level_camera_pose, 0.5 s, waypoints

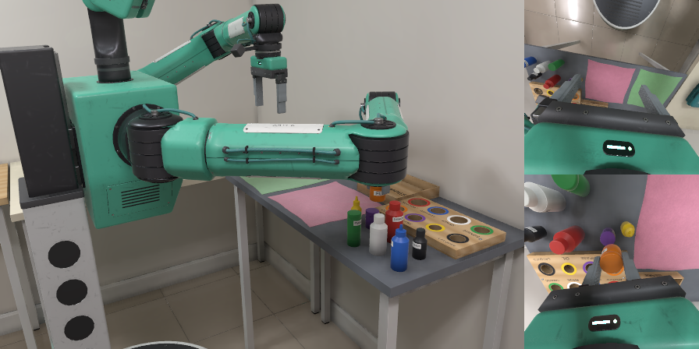R 279 440 1121, 0 100 0, -59 0 81, 39. L 10 229 1190, 0 100 0, -46 0 89, 110. Base. Camera 546, -1 33 94, 100 5 0
R570610530500600500441500581039 L502557547500600500454500589110 B500500500

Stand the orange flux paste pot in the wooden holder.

R585618539500600500454500589028 L502557548500600500454500589110
